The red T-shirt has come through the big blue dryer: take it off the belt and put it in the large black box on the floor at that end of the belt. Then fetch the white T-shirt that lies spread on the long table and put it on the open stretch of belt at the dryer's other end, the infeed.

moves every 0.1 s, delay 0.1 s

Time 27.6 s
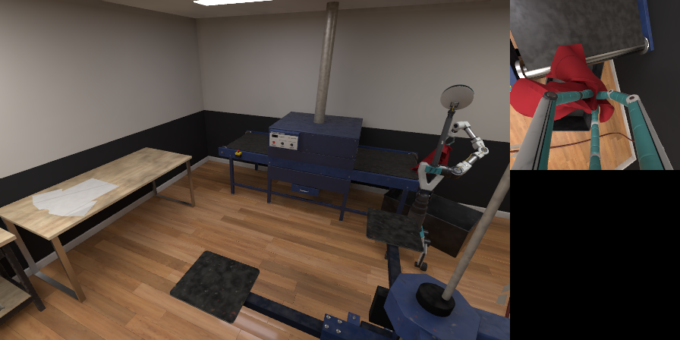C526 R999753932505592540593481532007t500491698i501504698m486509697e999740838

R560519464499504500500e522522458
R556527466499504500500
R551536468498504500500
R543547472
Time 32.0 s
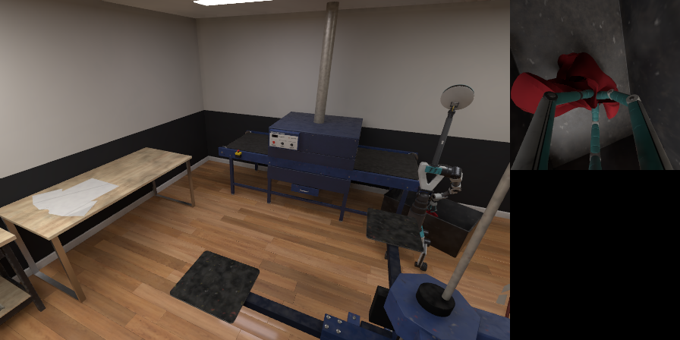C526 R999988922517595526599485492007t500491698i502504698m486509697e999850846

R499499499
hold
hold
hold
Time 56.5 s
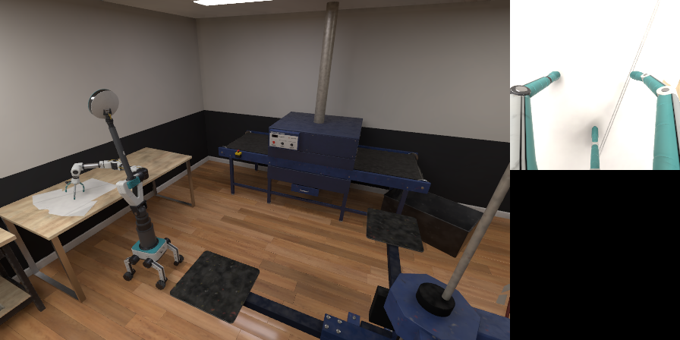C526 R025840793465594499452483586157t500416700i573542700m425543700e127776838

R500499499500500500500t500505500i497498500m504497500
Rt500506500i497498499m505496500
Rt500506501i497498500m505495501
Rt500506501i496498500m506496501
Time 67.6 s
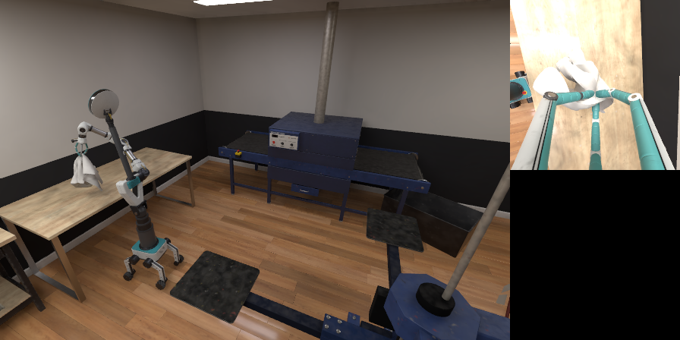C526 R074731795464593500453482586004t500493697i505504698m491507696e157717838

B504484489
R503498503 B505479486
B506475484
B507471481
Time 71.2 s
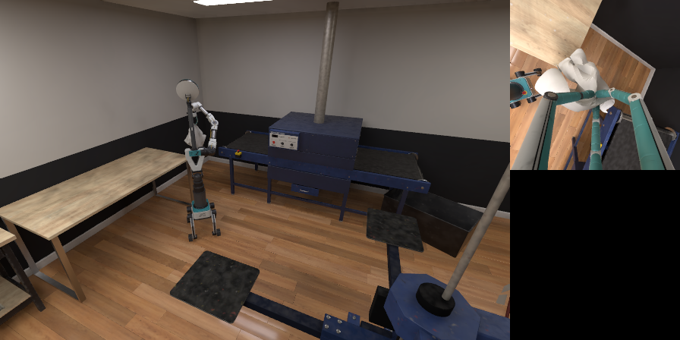C526 R290731999481593531549482585004t500493697i505504698m491508696e370717999

B512447464
B512451466
B511454469
B510458472
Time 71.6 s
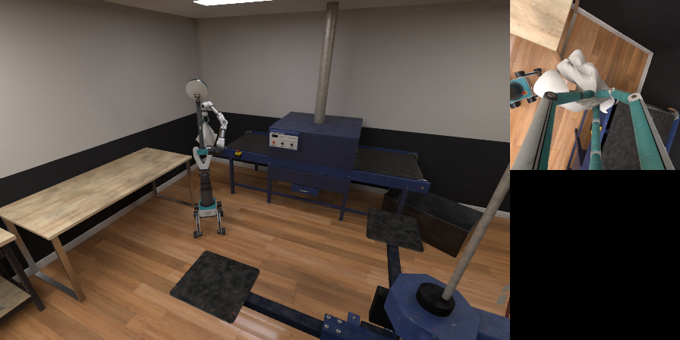C526 R326731999484593533558482580004t500493697i505504698m491508696e400717999

B509462475
B508467477
B507471480
B506476483
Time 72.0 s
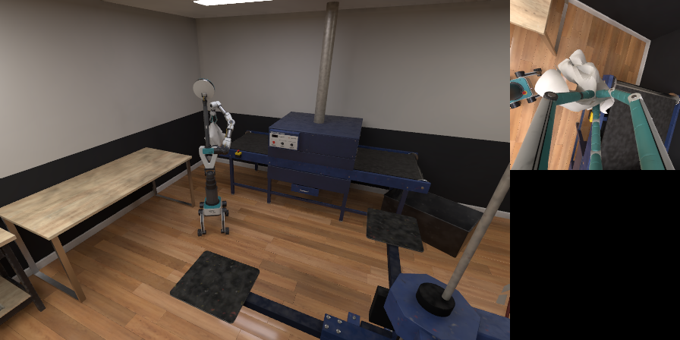C526 R350731999486593534563482575004t500493697i505504698m491508696e421717999

B505480486
B504485489
B503489492
B502494496
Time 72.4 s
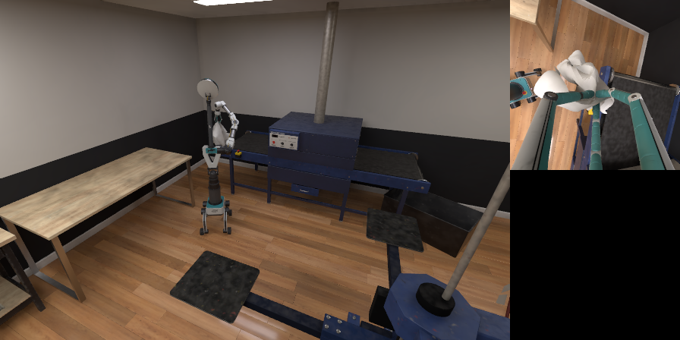C526 R367731999488593534567482572004t500493697i505504698m491508696e433717999

B502497498
B507500496
B515501492
B524502487
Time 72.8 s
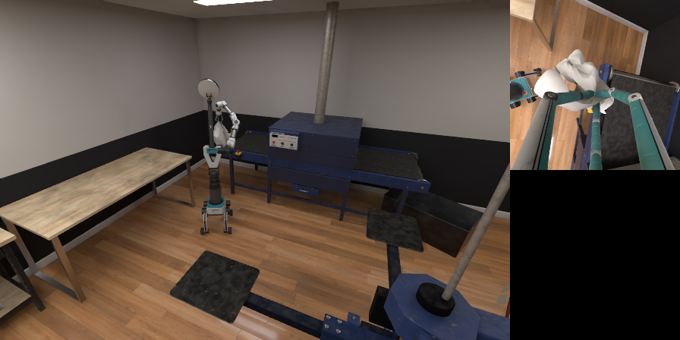C526 R370731999489593535568481571004t500493697i505504698m491508696e436717999

B533501481
B542501476
B550502472
B556502469
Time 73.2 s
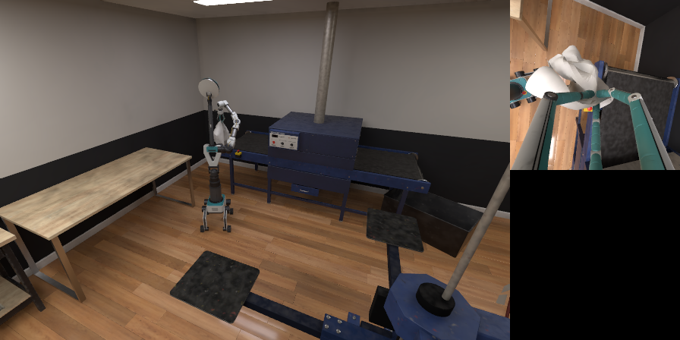C526 R377731999491593535571481568004t500493697i505504698m491508696e439717999

B562502466
B567502463
B571502461
B573502459
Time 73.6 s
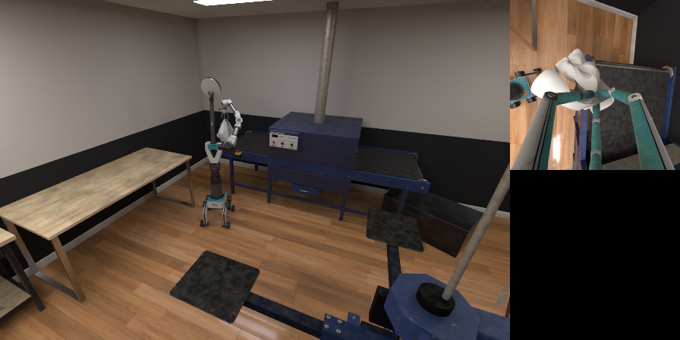C526 R389731999493593536576481562004t500493697i505504698m492508696e447717999

B574502459
B573502459
B572501460
B570501461
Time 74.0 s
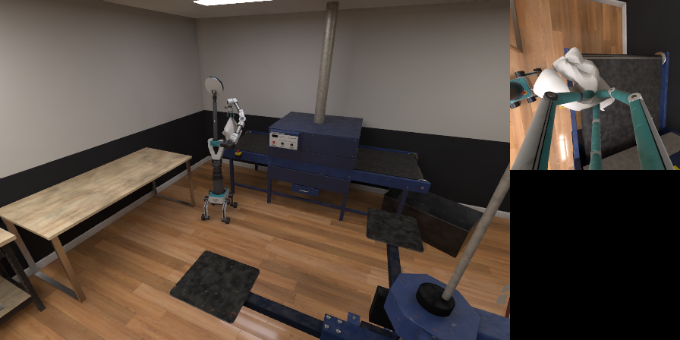C526 R411731999498593536584482551004t500493697i505504698m492508696e458717999

B567502463
B561502465
B555502469
B549502473
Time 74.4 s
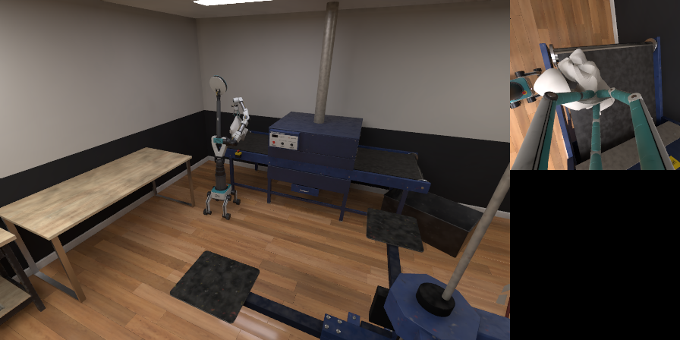C526 R433732999502593536589482542004t500493697i505504698m492508696e470717999

B542502477
B533501481
B524501486
B515500492
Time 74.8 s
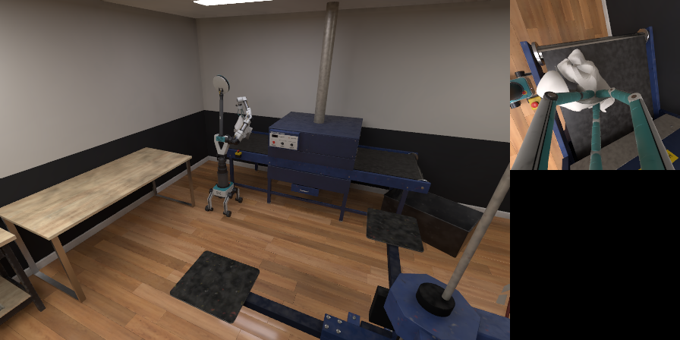C526 R447732999505593536592482536004t500493697i505504698m492508696e479717999

R497498498
hold
hold
hold
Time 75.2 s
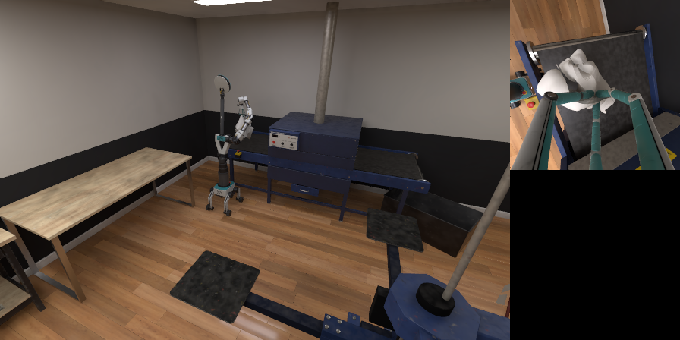C526 R451732999505593536592482534004t500493697i505504698m492508696e481717999

hold
hold
hold
hold
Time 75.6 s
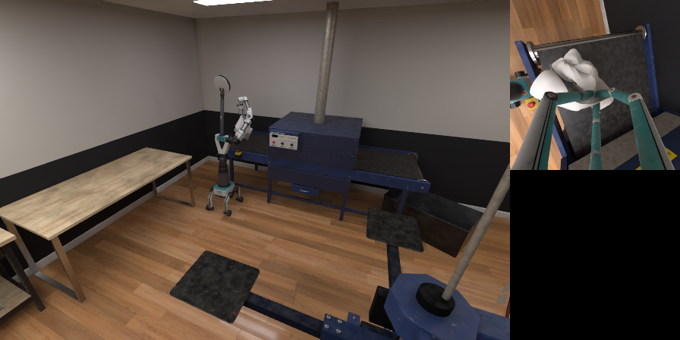C526 R450732999505593536592482534004t500493697i505504698m492508696e480717999

hold
hold
hold
hold
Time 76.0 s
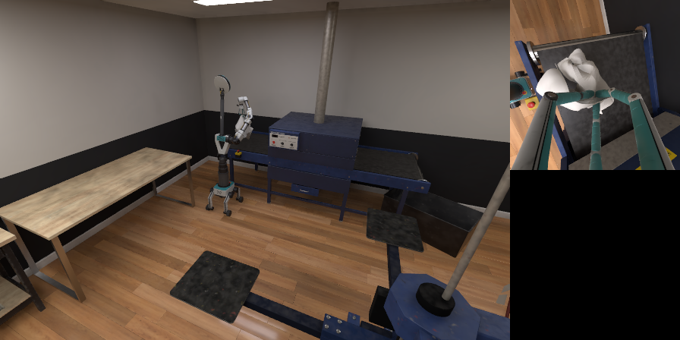C526 R450731999505593536592482534004t500493697i505504698m492508696e480717999

hold
hold
hold
hold
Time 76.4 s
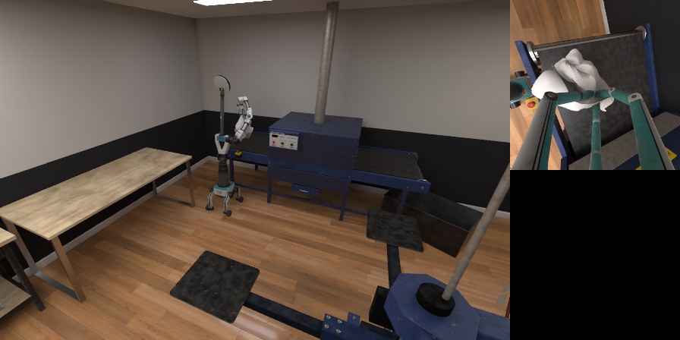C526 R450731999505593536592482534004t500493697i505504698m492508696e480717999

hold
hold
hold
hold
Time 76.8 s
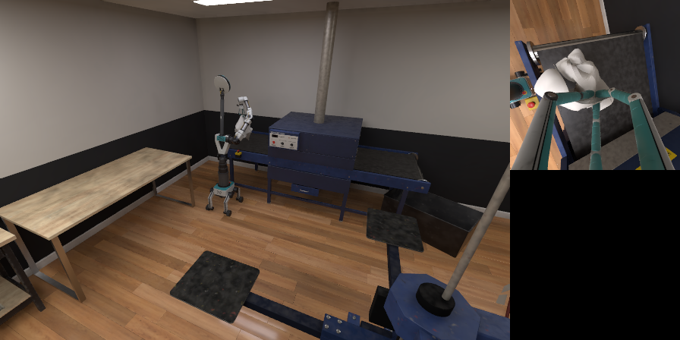C526 R450731999505593536592482534004t500493697i505504698m492508696e480717999

hold
hold
hold
hold
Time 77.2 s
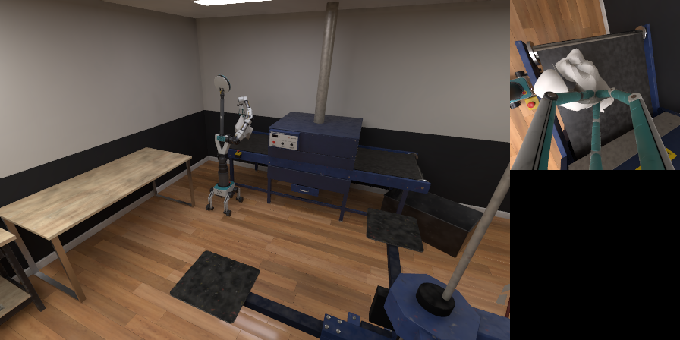C526 R450731999505593536592482534004t500493697i505504698m492508696e480717999

hold
hold
hold
hold
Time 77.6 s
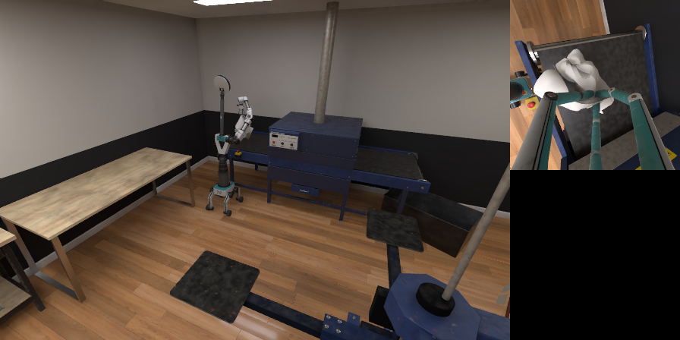C526 R450731999505593536592482534004t500493697i505504698m492508696e480717999

hold
hold
hold
hold
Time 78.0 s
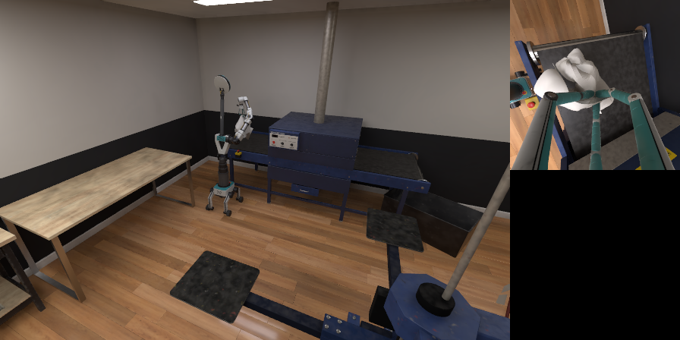C526 R450731999505593536592482534004t500493697i505504698m492508696e480717999

hold
hold
hold
hold
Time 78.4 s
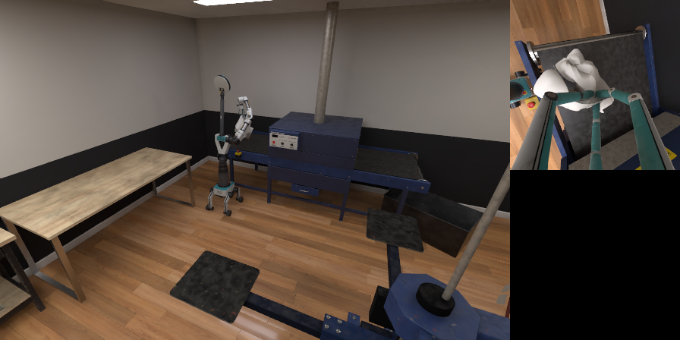C526 R450731999505593536592482534004t500493697i505504698m492508696e480717999

hold
hold
hold
hold
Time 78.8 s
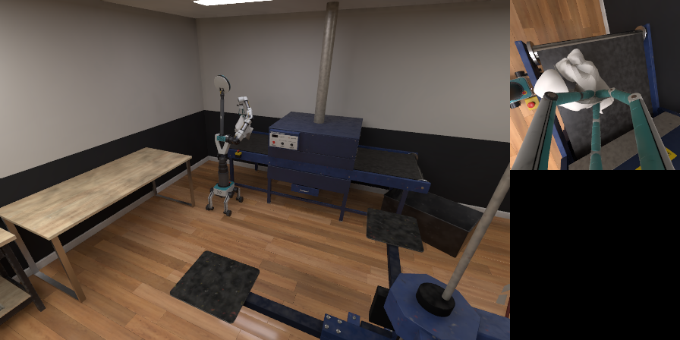C526 R450731999505593536592482534004t500493697i505504698m492508696e480717999

hold
R502506508500501500500
R506515519500502500500
R511527534500504500500
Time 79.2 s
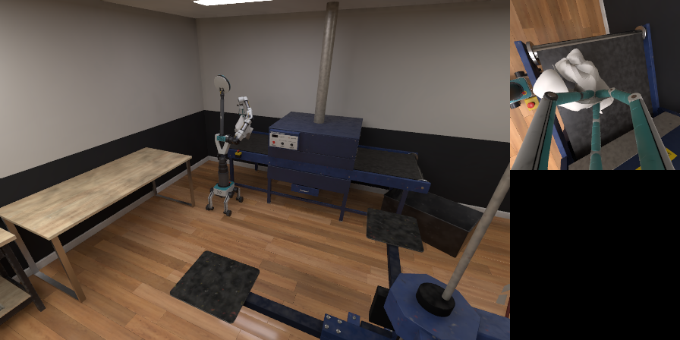C526 R451732999505593536592482534004t500493697i505504698m492508696e480717999

R515536544500505500500
R518541549501506500500
R520543550501506499500
R524546547501506499500
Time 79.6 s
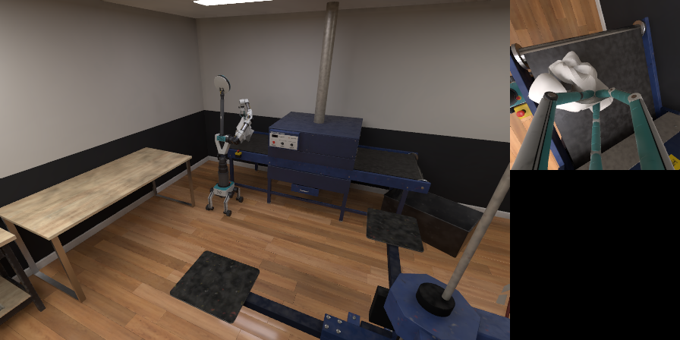C526 R456744999507593535594482529004t500493697i505504698m492508696e480722999

R527548542501506499500
R532550535501506500500
R536552528501506500500
R540553520501506500500
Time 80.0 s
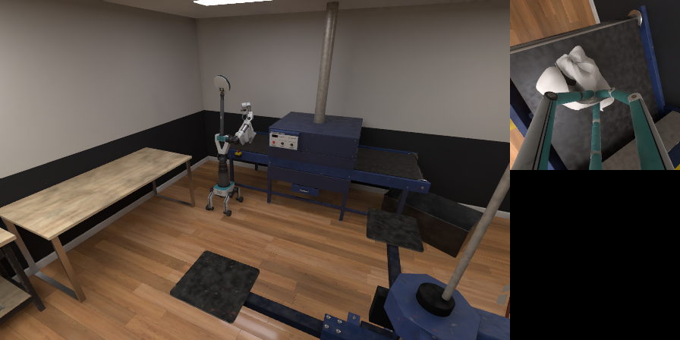C526 R466760999510593535596482522004t500493697i505504698m492508696e480730999

R542553514501506499500
R545553507501506499500
R546553503500506500500
R547552499500506500500
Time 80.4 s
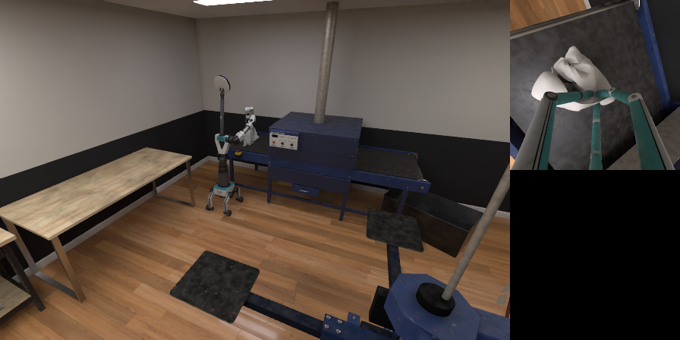C526 R480778999512593535597481516004t500493697i505504698m492508696e487739999

R547552498500506500500
R547552496501506499500
R546553494501506500500e523525489
R546553493501506500500e523525488
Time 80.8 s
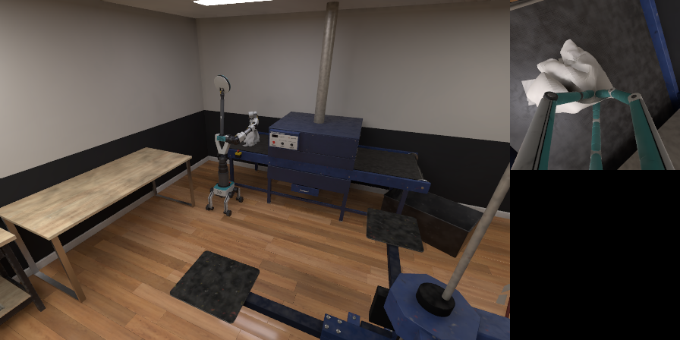C526 R496795999515593534598481509004t500493697i505504698m492508696e496748999

R546552491500506500500e521526487
R546552489500506500500
R546553487500506500500
R545553485500506500500
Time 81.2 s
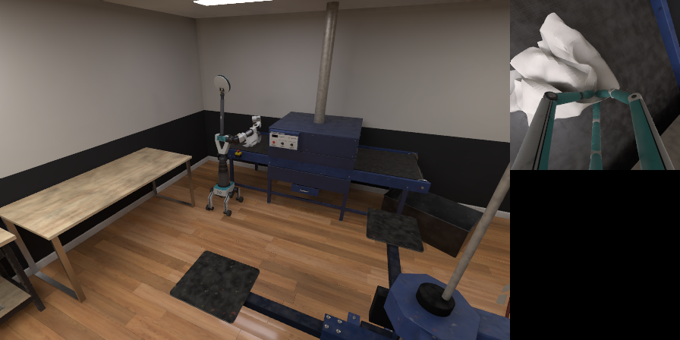C526 R511813999517593533598482503004t500493697i505504698m492508696e504756999

R545552482500507499500
R545551480500507499500
R543549479501506499500
R538543481501505500500
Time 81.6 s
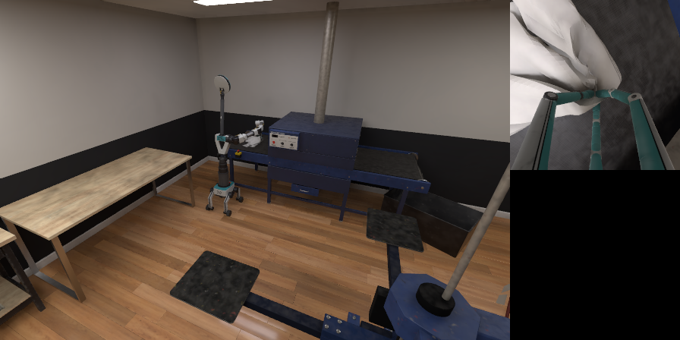C526 R527830999519593532598481495004t500493697i505504698m492508696e510764999

R530535484500504500500
R518521490500503500500
R508510495
hold
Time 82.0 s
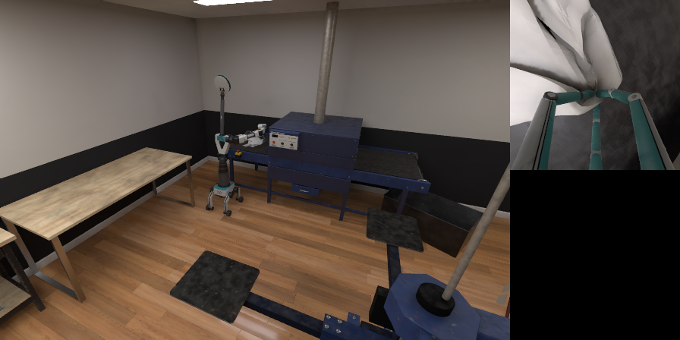C526 R536841999520593531598482491004t500493697i505504698m492508696e514771999

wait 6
R499498500
hold
hold
R499498499
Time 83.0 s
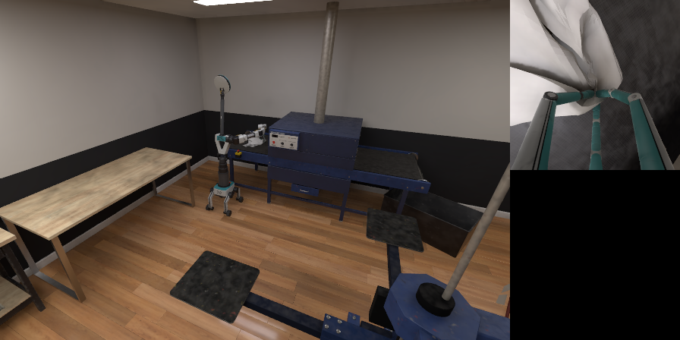C526 R537842999521593531598481491004t500493697i505504698m492508696e514771999

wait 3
Rt500507498i485491494m509492497
R499497499t500470509i521511508m477510509
R498496499t500427506i562536506m445528507
R498495499t500423501i575544500m435536501
R497493498t500443491i552530493m451528494
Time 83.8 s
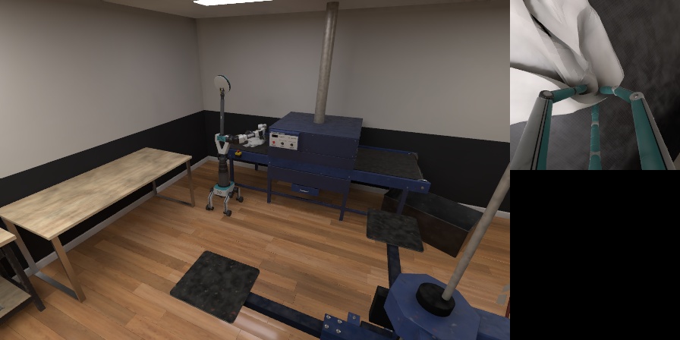C526 R537841999521593531598481491068t500455706i532518707m466520705e514771999

R497490498500499500500t500468491
R496484497t500481493
R495478497500498500500
R493469495499498500500t500498499
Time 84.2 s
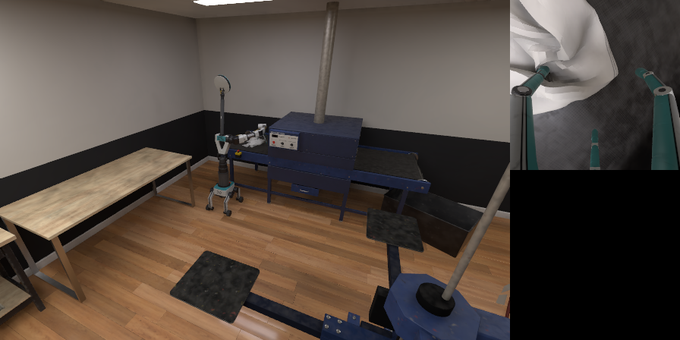C526 R537839999521593531598481491175t500396697i583548700m418547700e514770999

R491460494499497500500t500502501
R486450492499497500500t500505502
R480444490499497500500t500506502
R473442488499496501500t500506502
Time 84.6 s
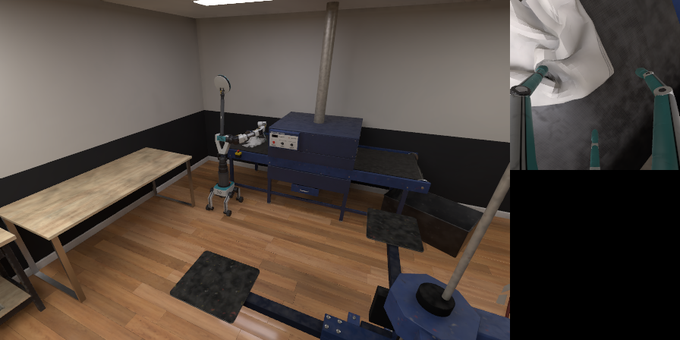C526 R535828999520593531598481494175t500395696i583548700m417548699e514765999

R466444486499496501500t500505502e498474492
R461449485499496501500t500504502
R457452484499496500500t500503501
R453454484499496500500
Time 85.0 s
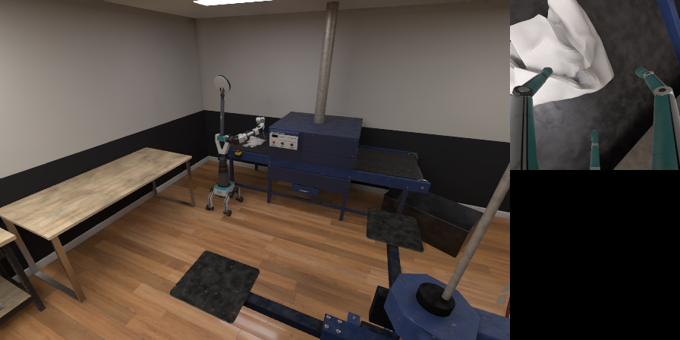C526 R525810999518593532598482498175t500402699i583548700m417548699e514757999

R451455484499496500500
R450457484498496501500
R451458484498496501500
R457463486499496501500
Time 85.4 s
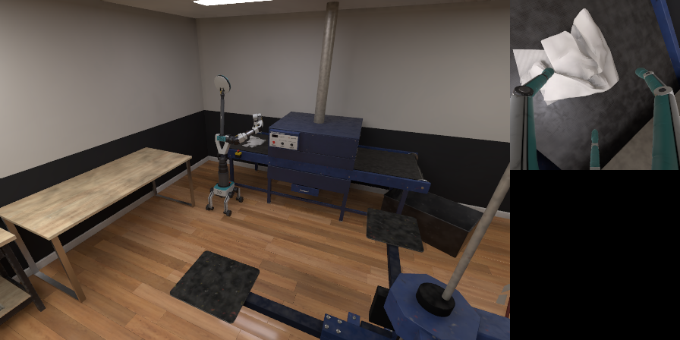C526 R510796999516593532598482503175t500404699i583548700m417548699e512750999

R465470489499497500500
R477481492
R488490496
hold
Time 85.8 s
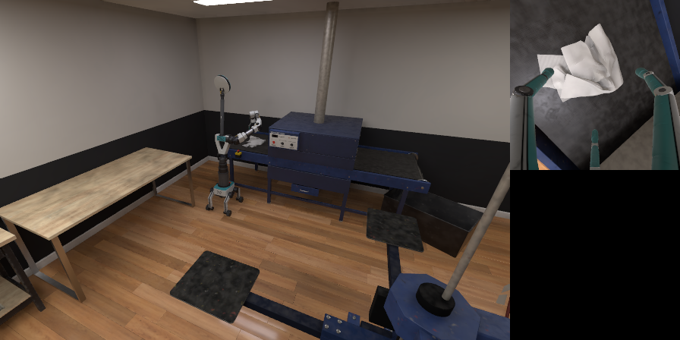C526 R498786999515594531598482507175t500404699i583548700m417548699e510744999

hold
hold
hold
hold
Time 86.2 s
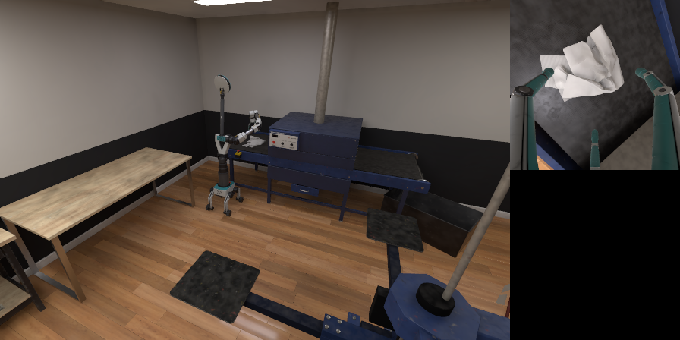C526 R498785999515594531598482507175t500404699i583548700m417548699e510744999

hold
hold
hold
hold
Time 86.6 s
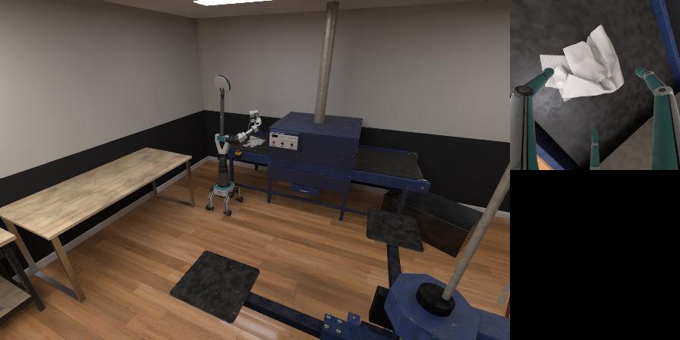C526 R498785999515594531598482507175t500404699i583548700m417548699e510744999

done
